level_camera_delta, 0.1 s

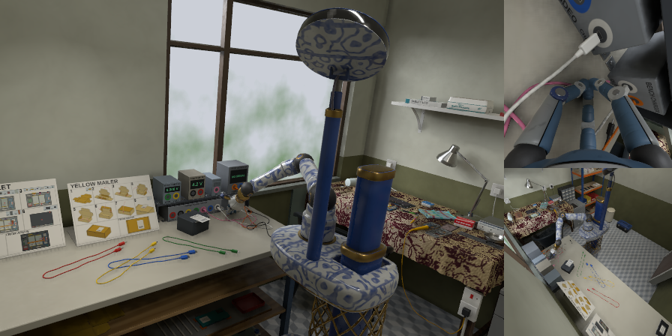R -57 799 1984, -35 75 56, 54 -32 78, 0, tips 0 -6 149, 7 4 150, -6 4 149. Base. Camera 818, 2 26 97, 100 -9 0

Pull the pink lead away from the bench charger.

R510501488500498500519t500522486i473484479m527485479 B500500500
